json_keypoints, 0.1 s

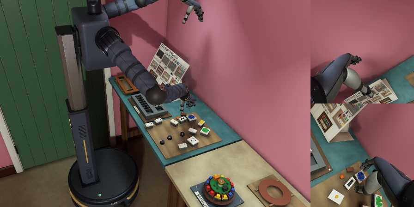R 488 -275 907, 0 1 -100, 87 49 0, 54, tips 15 12 124, 24 81 125, 6 81 125, -10 40 66, -21 39 60. L 606 -65 1372, 0 0 -100, -100 0 0, 96, tips 15 12 123, 21 -106 124, 4 -106 125, -13 -107 122, -28 -104 102. Base. Camera -242 -1384 1853, 35 74 -57, 91 -41 3
{"right": {"points": [488.1, -275.7, 1027.4, 455.6, -292.8, 907.4, 520.0, -257.0, 907.5], "thumb": [15.0, 12.5, 124.3], "index": [23.5, 81.2, 125.3], "middle": [6.5, 81.1, 125.1], "ring": [-10.0, 40.1, 66.0], "little": [-21.5, 39.5, 59.7]}, "left": {"points": [606.5, -65.2, 1491.5, 548.5, -65.2, 1371.5, 664.5, -65.2, 1371.5], "thumb": [15.1, 12.0, 123.1], "index": [21.1, -105.7, 124.2], "middle": [4.0, -106.2, 125.3], "ring": [-12.5, -106.9, 121.5], "little": [-28.1, -104.4, 102.2]}, "base": [0.0, 0.0, 0.000]}

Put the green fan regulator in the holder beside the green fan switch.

{"right": {"points": [501.5, -311.6, 1026.7, 465.6, -317.5, 906.6, 537.9, -304.9, 906.8], "thumb": [14.9, 12.2, 124.3], "index": [23.6, 81.4, 125.4], "middle": [6.5, 81.5, 125.2], "little": [-21.2, 39.5, 59.8]}, "left": {"points": [607.0, -65.4, 1491.5, 548.9, -65.4, 1371.6, 664.9, -65.3, 1371.5]}, "base": [0.1, 0.0, 0.001]}
